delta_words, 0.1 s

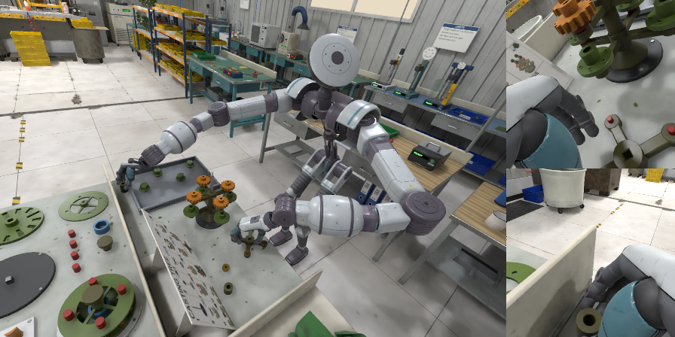R -569 837 944, -31 89 -34, -73 0 68, 33, tips 21 31 154, 34 84 155, 9 85 155. L 79 819 640, 0 100 0, 99 0 -12, 51, tips 21 -22 153, 34 -93 155, 9 -94 154. Base. Camera 1643, 7 57 82, 99 -12 0

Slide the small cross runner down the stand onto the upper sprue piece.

R right 0 close 20t500504500i500494500m500495500 L right 0 open 1t500500500i500500500m500499500 B500500500
